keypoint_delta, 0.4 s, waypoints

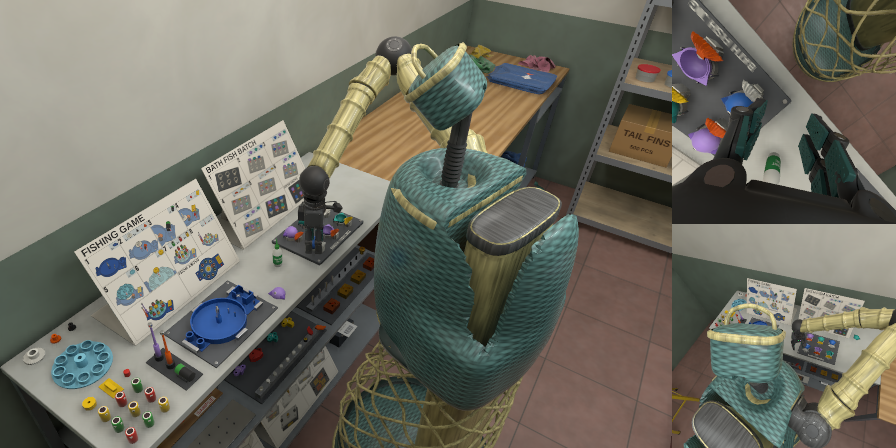R -37 1045 1256, 0 100 0, -4 0 -100, 54. Camera 1137, 2 61 79, 100 -3 0

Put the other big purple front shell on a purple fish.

R449500432449502497552500498
